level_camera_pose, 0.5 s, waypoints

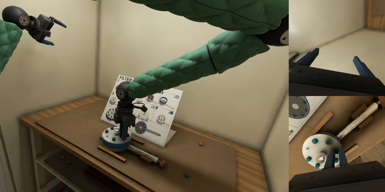R -46 404 608, 0 100 0, 53 0 -85, 13. L -464 15 897, 28 22 93, -58 82 -2, 110. Base. Camera 486, 4 32 95, 99 -12 0
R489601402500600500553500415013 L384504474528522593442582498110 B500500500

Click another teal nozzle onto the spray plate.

R489604402500600500553500415000
